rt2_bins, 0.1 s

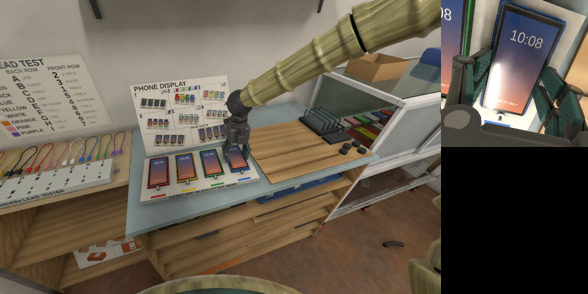R 673 -60 893, 0 1 -100, 24 -97 -1, 70. Base. Camera 135 0 1391, 76 0 -65, 1 -100 0

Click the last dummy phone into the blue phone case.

0 128 128 128 128 128 128 61 128 128 128
